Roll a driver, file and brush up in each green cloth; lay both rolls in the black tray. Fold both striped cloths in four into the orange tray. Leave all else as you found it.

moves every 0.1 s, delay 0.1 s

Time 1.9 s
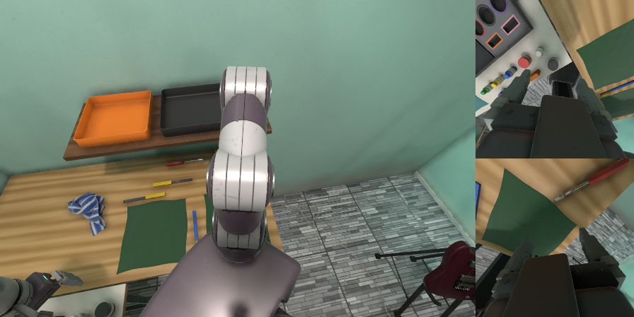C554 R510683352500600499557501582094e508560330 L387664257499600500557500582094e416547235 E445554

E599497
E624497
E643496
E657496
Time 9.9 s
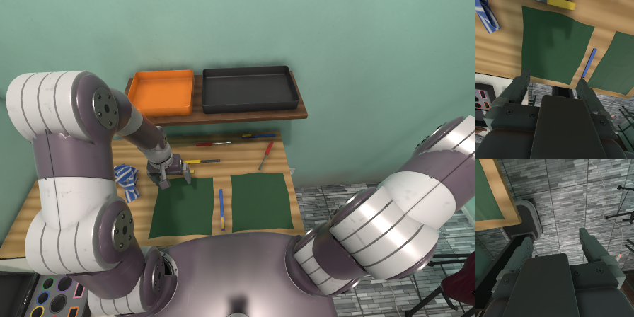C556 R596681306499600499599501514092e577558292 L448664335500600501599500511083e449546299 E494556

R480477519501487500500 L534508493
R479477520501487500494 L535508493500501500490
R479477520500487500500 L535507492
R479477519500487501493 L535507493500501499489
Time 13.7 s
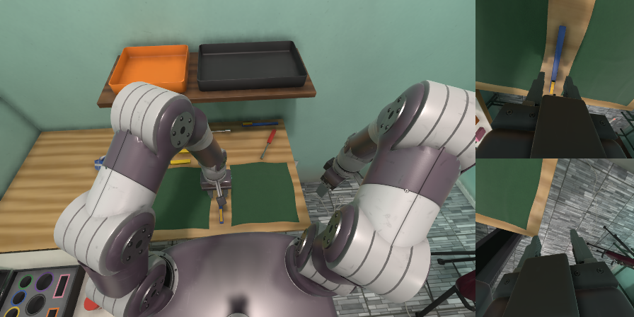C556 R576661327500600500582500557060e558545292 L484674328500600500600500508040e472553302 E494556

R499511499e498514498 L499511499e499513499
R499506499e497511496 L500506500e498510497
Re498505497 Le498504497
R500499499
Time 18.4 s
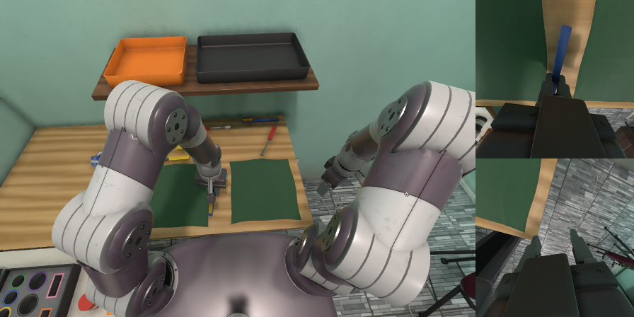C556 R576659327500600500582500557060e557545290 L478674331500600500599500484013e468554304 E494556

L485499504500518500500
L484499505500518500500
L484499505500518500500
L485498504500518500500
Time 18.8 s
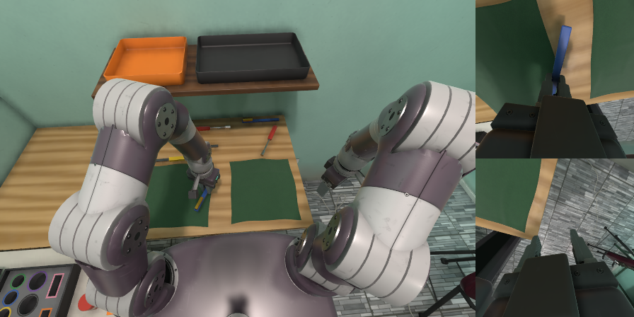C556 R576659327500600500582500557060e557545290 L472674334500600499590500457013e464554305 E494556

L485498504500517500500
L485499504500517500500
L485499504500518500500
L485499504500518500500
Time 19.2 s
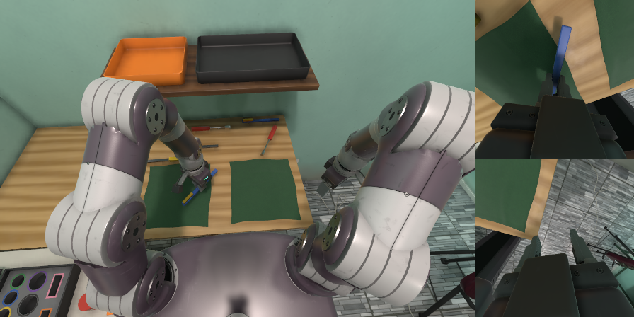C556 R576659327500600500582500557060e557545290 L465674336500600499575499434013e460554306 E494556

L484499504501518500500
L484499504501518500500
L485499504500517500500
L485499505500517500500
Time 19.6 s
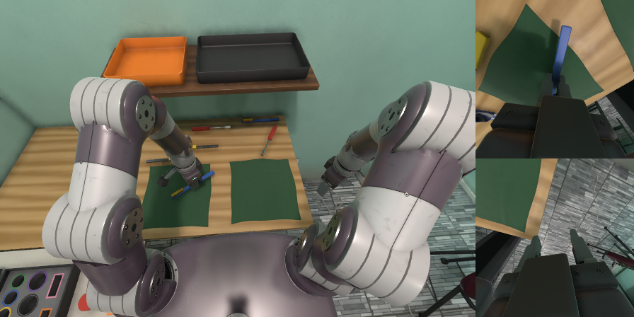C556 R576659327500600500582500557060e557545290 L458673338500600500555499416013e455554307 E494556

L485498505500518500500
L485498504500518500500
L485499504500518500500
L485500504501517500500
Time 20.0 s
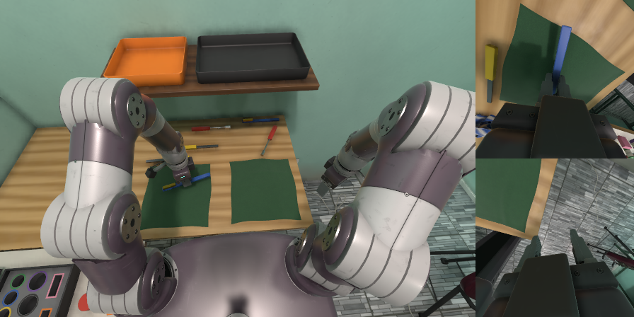C556 R576659327500600500582500557060e557545290 L452673340501600499529499404013e451554308 E494556

L485505505501514500500
L485510505500510500500
L484512506500509501500
L486511506500508501500
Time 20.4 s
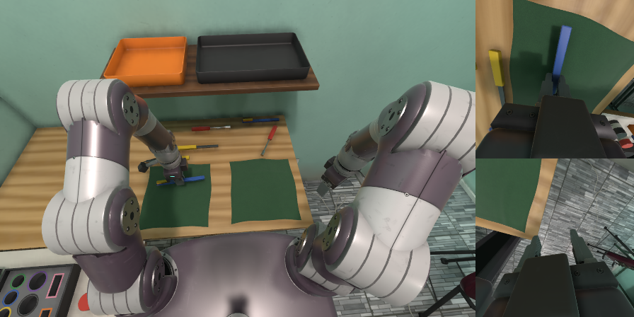C556 R576659327500600500582500557060e557545290 L445677343500600499511499401013e447558311 E494556

L492506503501505500500
L497501500
hold
hold
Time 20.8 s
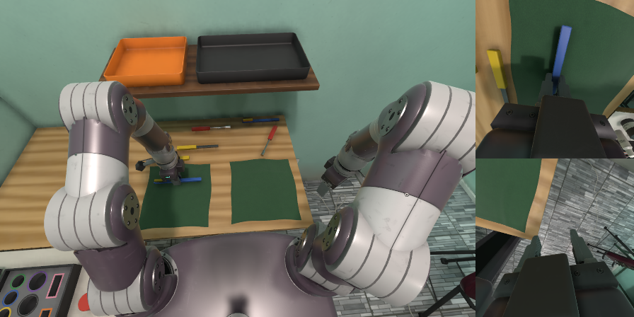C556 R576659327500600500582500557060e557545290 L443679344500600500507500400013e446559313 E494556

hold
hold
L500502500
L500504500
L500505501500499500500
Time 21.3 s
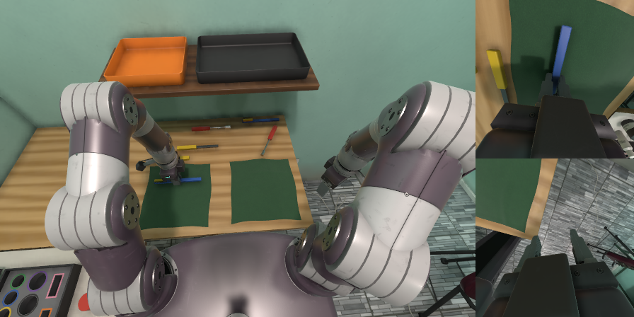C556 R576659327500600500582500557060e557545290 L443680344500600500507500400013e446560313 E494556

L500505501
L500505501
L500504500
L500502500
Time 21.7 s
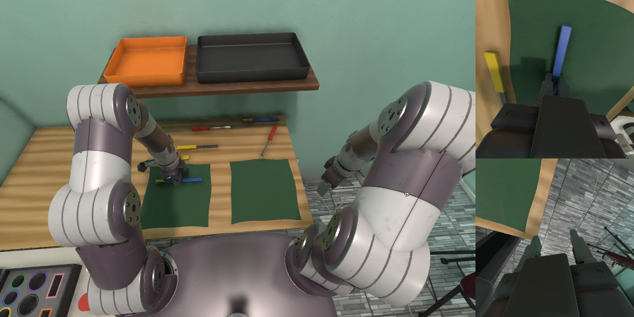C556 R576659327500600500582500557060e557545290 L443682345500600500508500400013e446562315 E494556

hold
hold
hold
L500499499500500500511
hold
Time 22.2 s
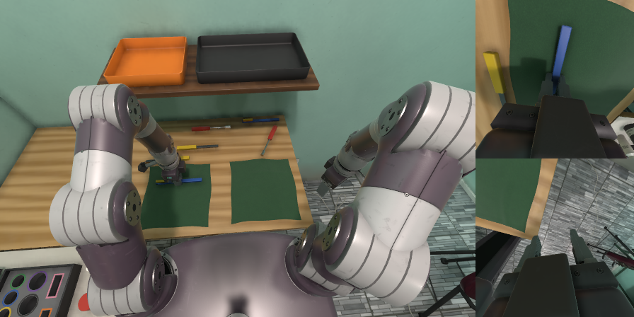C556 R576659327500600500582500557060e557545290 L443683345500600500508500400024e446563315 E494556

hold
hold
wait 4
L499496500500500500503
L499490501
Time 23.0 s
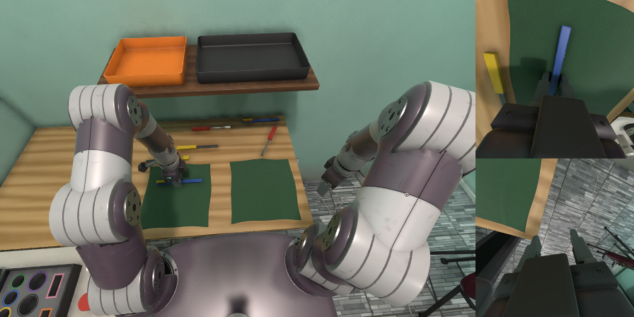C556 R576659327500600500582500557060e557545290 L443682345500600500508500400027e446562315 E494556

L499486501500500500503
L498484501
L497488505501500497500
L495495514504501491500
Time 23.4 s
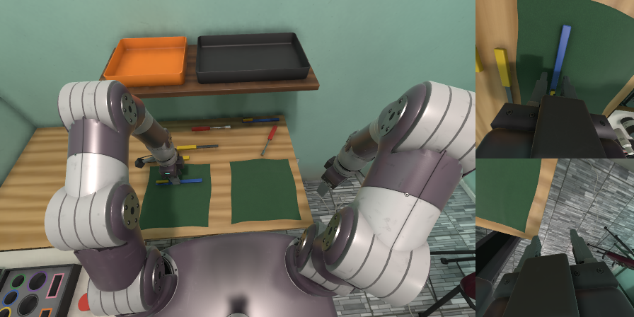C556 R576659327500600500582500557060e557545290 L442676347502600500508500400030e445559312 E494556

L493498521506501488503
L492499523507501487500
L493499523507502486500
L493498523507502486500
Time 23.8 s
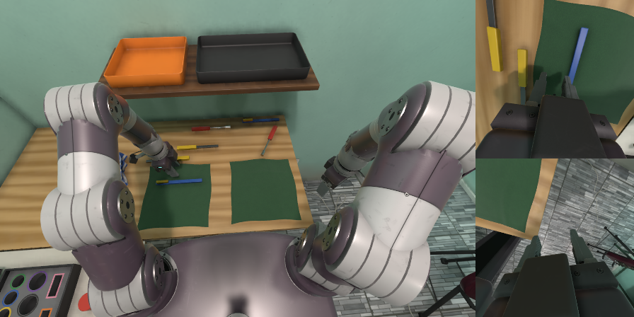C556 R576659327500600500582500557060e557545290 L439676357521597509506508401033e436563314 E494556

L492497522507501487503
L492498522507501487500
L492498522507501487500
L492497522507501487500
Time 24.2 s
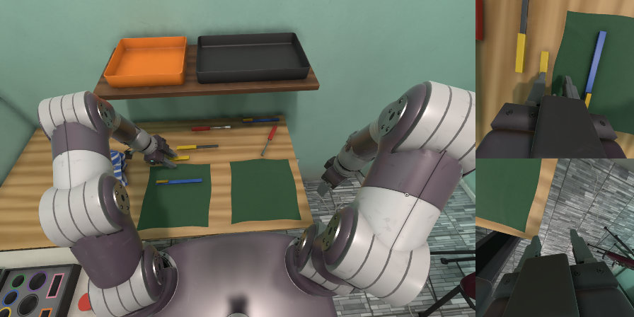C556 R576659327500600500582500557060e557545290 L435675367540590518507516402036e428570316 E494556

L494497517506501490500
L498499507503500495500
L500499500501500499503
hold
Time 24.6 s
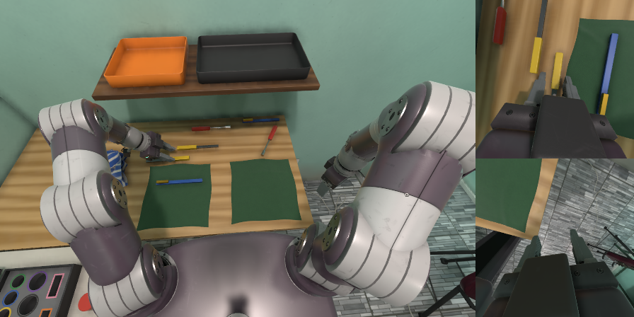C556 R576659326500600500582500557060e558545290 L434675372548585522508521402039e424574317 E494556

L500499499500500500500
hold
hold
hold
hold
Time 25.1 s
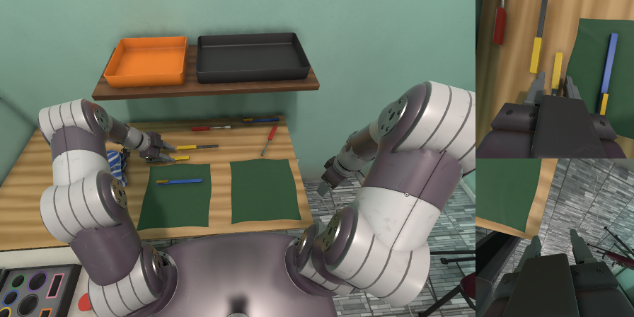C556 R576659327500600500582500557060e557545290 L434675372548585522508521402039e424574317 E494556

L501499499
L502499499
hold
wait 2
L501503500500500500496
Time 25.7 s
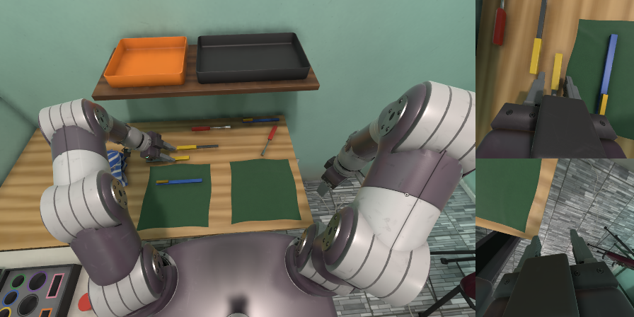C556 R576659327500600500582500557060e557545290 L434675372548585522508521402039e424574317 E494556

L502506500500499500494
L502507500
L501506501500499500500
L501505500
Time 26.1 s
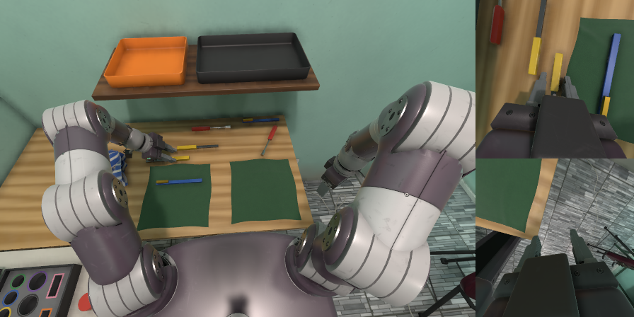C556 R576659327500600500582500557060e557545290 L435678372548585522509520402033e424576318 E494556

L500504499
L500504499
L500504499500500500492
L500503499
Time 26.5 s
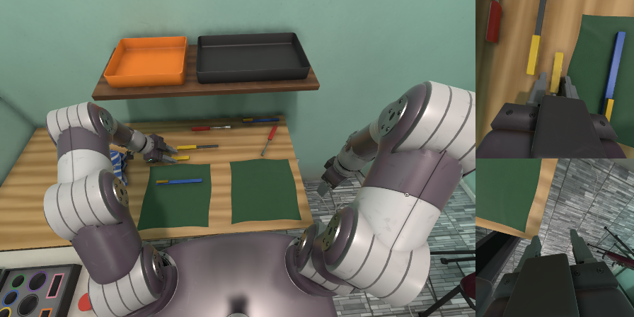C556 R576659327500600500582500557060e557545290 L435680372548585522509520402033e424578319 E494556

L500502500
L500501500
L500501499
L500501499501500500492
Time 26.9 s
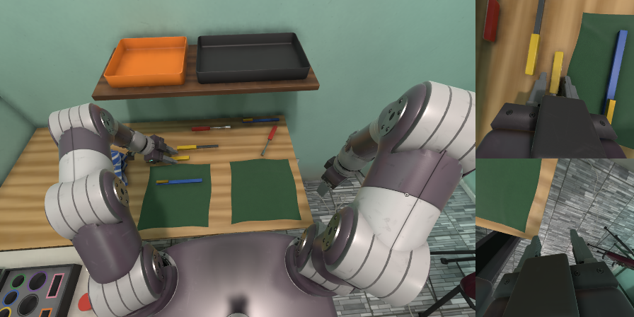C556 R576659327500600500582500557060e557545290 L435681372548585522509520402025e424578320 E494556

hold
L500500499500500500492
hold
L500501500500500500492
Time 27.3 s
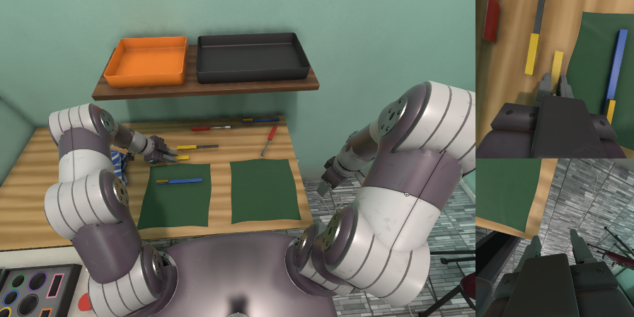C556 R576659327500600500582500557060e557545290 L435681372548585522509520403018e424578320 E494556

hold
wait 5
L500495498
L501489496
L501485495
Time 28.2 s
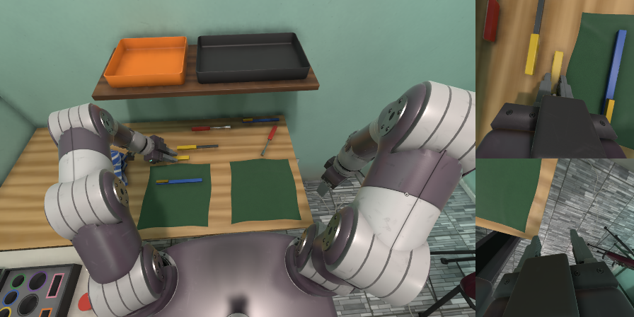C556 R576659327500600500582500557060e558545290 L435680372548585522509520403017e424576318 E494556

L502484492
L508485482
L516487471500501500500
L520487466
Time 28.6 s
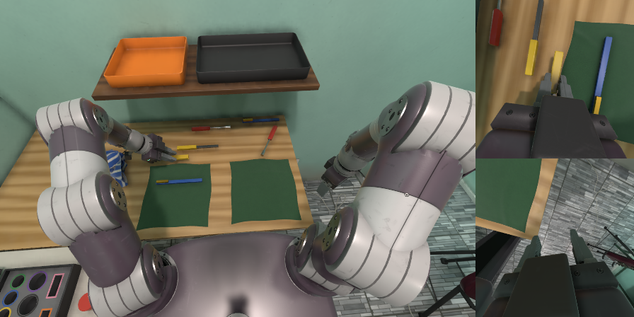C556 R576659326500600500582500557060e558545290 L437674366548585523509521403017e427568313 E494556

L520488466500502500500
L516494471
L512500476
L510503479
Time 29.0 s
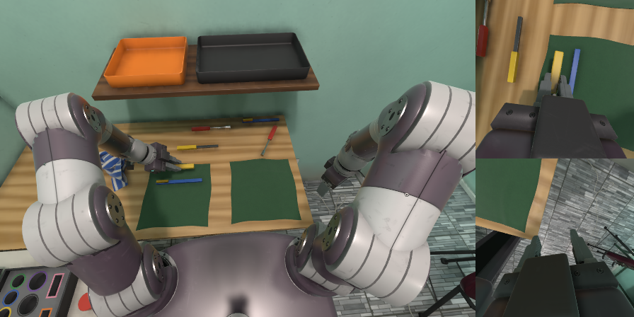C556 R576659327500600500582500557060e557545291 L445670353548585522507521403017e430562307 E494556

L509503479
L510502478
L510503480
L506506487
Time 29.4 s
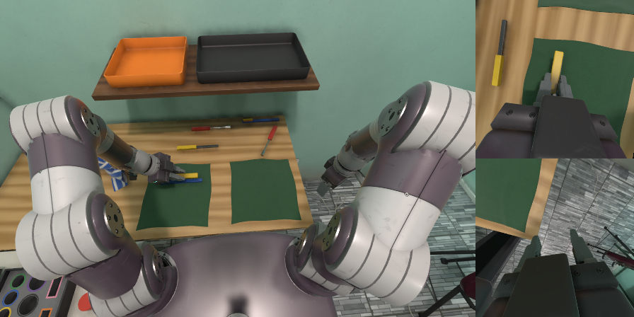C556 R576659327500600500582500557060e557545290 L449672343548585522507521402017e432561303 E494556

L502509495
L499510499
L499509500
L500505500
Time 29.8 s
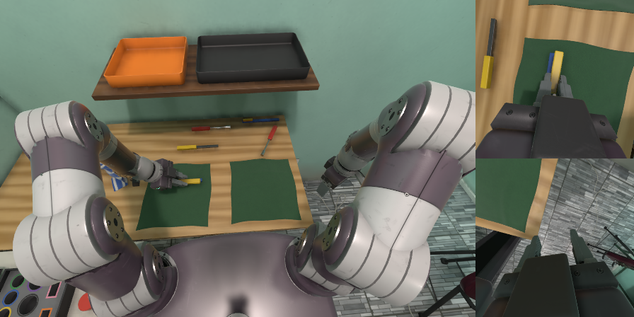C556 R576659327500600500582500557060e557545290 L450676341549585521507521402017e432564303 E494556

hold
L500499499
hold
hold
L500501499e501502499
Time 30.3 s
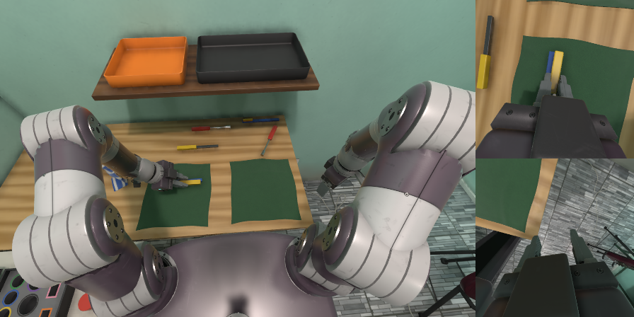C556 R576659327500600500582500557060e557545290 L450677342548585521507521402017e432565303 E494556

Re499501498 L500503499499499500500e501506498
L500503499e501505499
Re500499500 L500503499499500499500e500505500
hold
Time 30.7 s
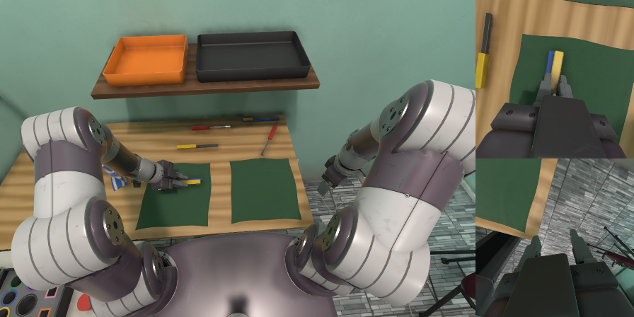C556 R576658327500600500582500557060e557544290 L450678342548585521508520402017e432566303 E494556

L500500499500500500510
L500500499500500500508
hold
hold
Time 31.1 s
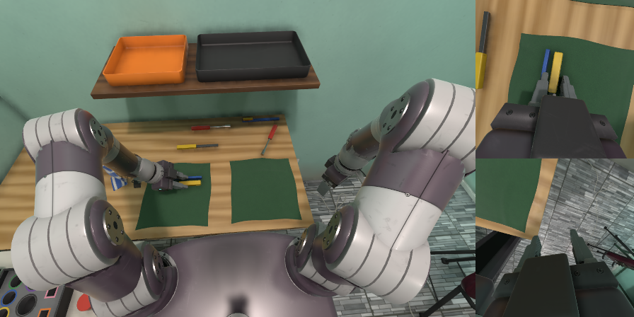C556 R576657327500600500582500557060e557544290 L450678342549585520508519402025e432566303 E494556

hold
hold
L500499499
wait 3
L500493501500500500503
Re500499500 L500487503500500500505e504493492
L499485503e505491492
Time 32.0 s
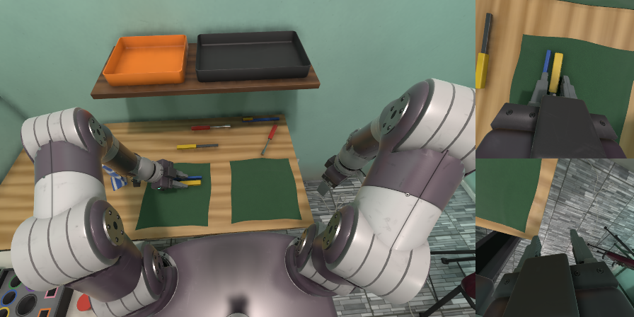C556 R576657327500600500582500557060e557543290 L450675342549585521508519402030e433564301 E494556

L500485505500500500503e503491495
L502490513503500500500
L504496520505500500503
L505498523505500501500
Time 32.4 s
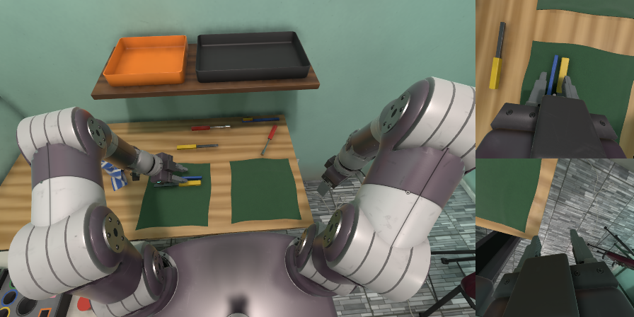C556 R576658327500600500582500557060e557544291 L451672348549584523508522403036e435564301 E494556

L504498522505500501500
L502498513504500500500
hold
L500499500
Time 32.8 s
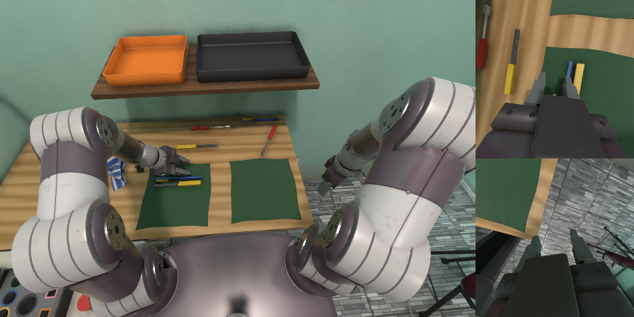C556 R576658327500600500582500557060e557544291 L452671354548583527508527404036e436565303 E494556

L500499499
hold
R500502499 L500498499
R500506499e500507500 Le501501497
R500511499e499512499 Le502504494
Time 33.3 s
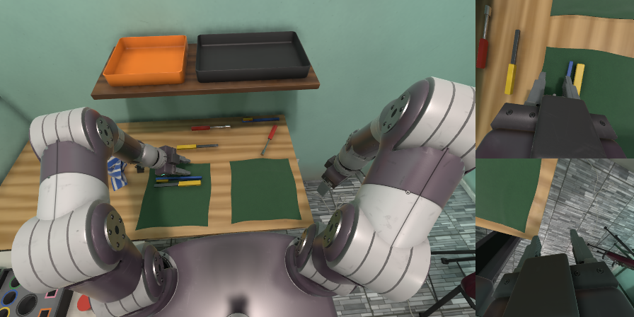C556 R576658327500600500582500557060e558545291 L452671354548583528508527404036e436565302 E494556

R500514499e499516499 Le502505493
R500515499e499517499 Le502505493
R500515499e499517499 Le502506493
R500515499e499516500 Le502506493
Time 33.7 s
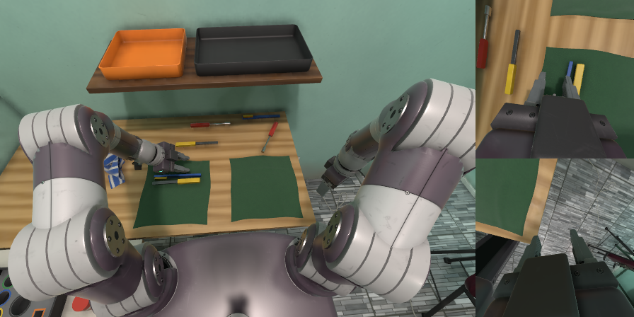C556 R576659327500600500582500557060e557545291 L452664354548583528508528404036e437561299 E494556

R500513499e500513500 L500500499e502506494
R500509499e500510500 Le501505496
R499504499e499505500 Le500502498
hold
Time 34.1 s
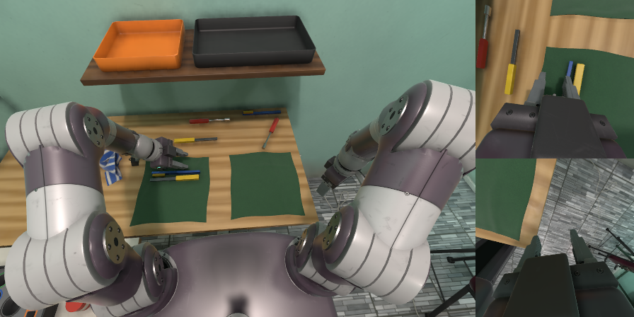C556 R576659327500600500582500557060e557544290 L452659354548583528508527404036e438557297 E494556

hold
hold
L501500514501496501500
L503501529502492502504
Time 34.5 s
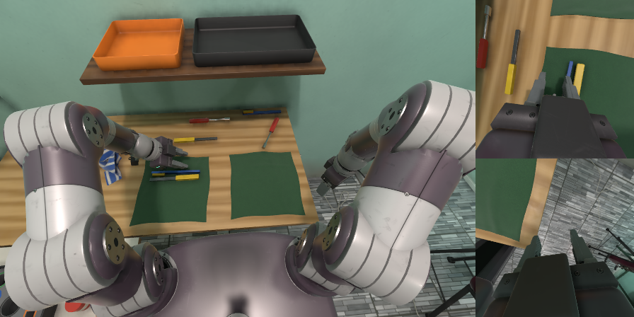C556 R576659327500600500582500557060e557544291 L452659357547583529510528405036e438558298 E494556

L504501534502491502500
L503501535502491502500
L503501535502490502500
L503500532502491502500
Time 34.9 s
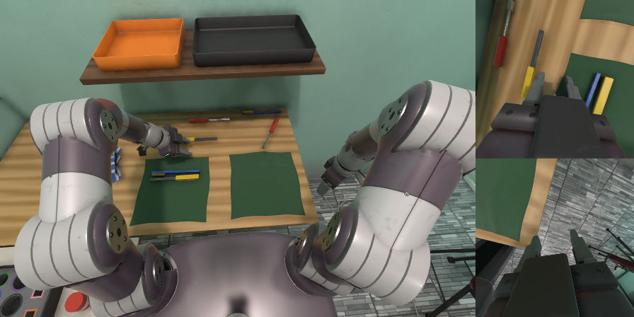C556 R576659327500600500582500557060e557544290 L454660373540584537522531407040e441561305 E494556

L502499519502494501500
L501499506502498500503
hold
hold
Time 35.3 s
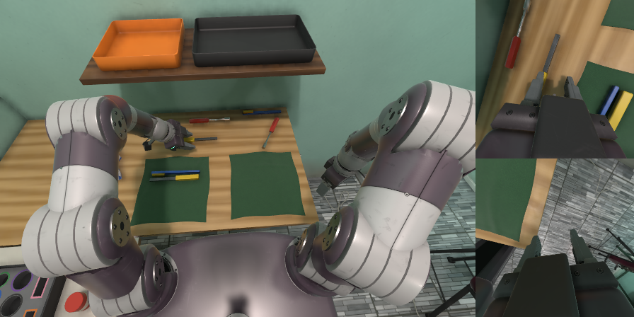C556 R576659327500600500582500557060e557544290 L455660378537583541526533409043e442562306 E494556

hold
hold
hold
Re500499500 Le501507494
hold
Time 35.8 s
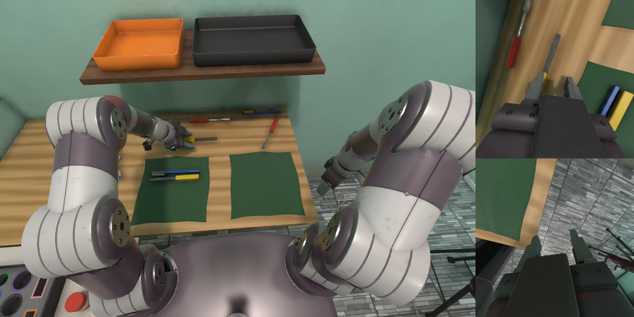C556 R576658326500600500582500557060e557544291 L455660378537583541526533409043e442563305 E494556

hold
hold
hold
L499499499
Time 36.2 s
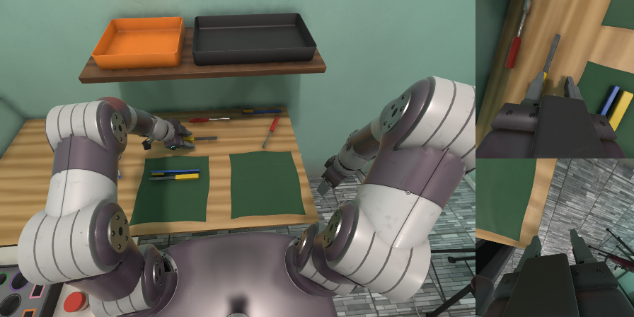C556 R576658327500600500582500557060e557543290 L455659378537583541526533409043e442563305 E494556

hold
hold
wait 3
L500499502
L502499508
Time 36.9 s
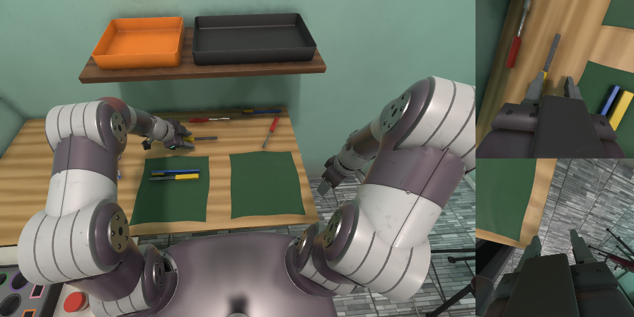C556 R576658327500600500582500557060e557543291 L454659378537583541526533409043e442563305 E494556

Re500500501 L503500514500500499500e502512505
L504500518
L505499521501500499500
L506499522501500498500
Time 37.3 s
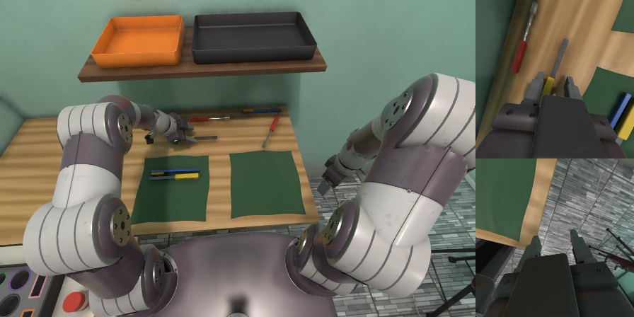C556 R576657327500600500582500557060e557542291 L456658386538583541527532409043e442567309 E494556

L506500521
L506499519501499500500
L505499515501498500500
L504499512500498500500
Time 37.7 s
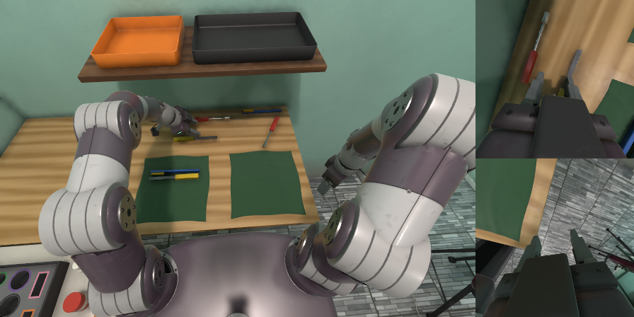C556 R576657326500600500582500557060e557542290 L459659395539582542528532410043e443571315 E494556

L503499509500498501500
L502499506
L501498503500499501500
hold
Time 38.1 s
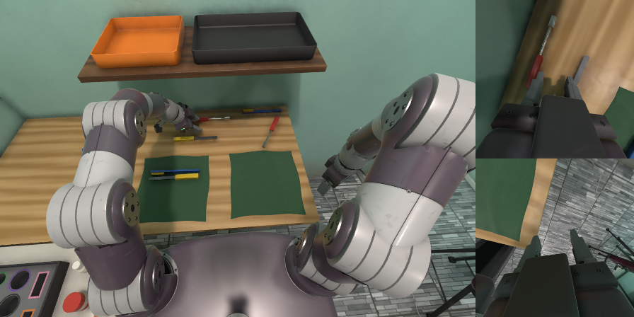C556 R576657326500600500582500557060e557542290 L460659398537583542529532410043e444572317 E494556

hold
R488498509503504501503
R476496519507507503504
R471495523508507504500
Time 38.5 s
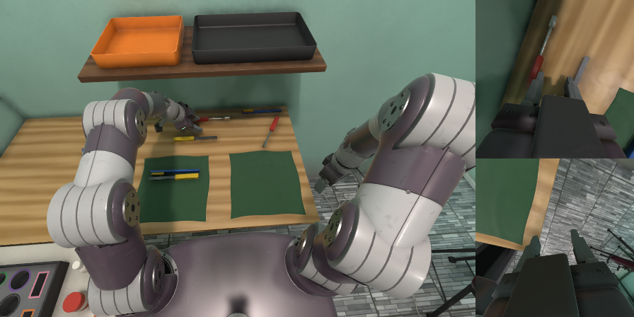C556 R571656331498600505585499552064e555542290 L460658398537583542529532410043e444572317 E494556

R471495523508507505500
R471494523509508505500
R470495524509508505503e492499503
R468498530510508505500e492502508
